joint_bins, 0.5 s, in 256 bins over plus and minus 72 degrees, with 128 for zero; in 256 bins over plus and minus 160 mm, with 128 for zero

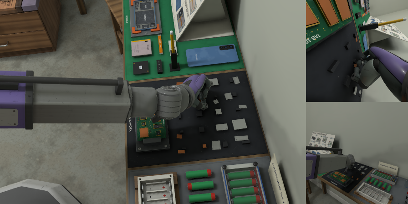R joints 8 70 192 56 -41 -128, 816 1 1, 60 -14 -79, 28 96 4, 0, tips 18 37 104, 19 60 104, 7 33 80, -8 30 72, -17 30 64. Torso joints 698. Base. Camera 553 -608 908, 10 58 -81, 95 -30 -10

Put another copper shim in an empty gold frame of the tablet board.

124 132 94 114 143 155 0 128 127 128 128 129 129 128 129 127 128 127 125 128 129 128 128 128 128 128
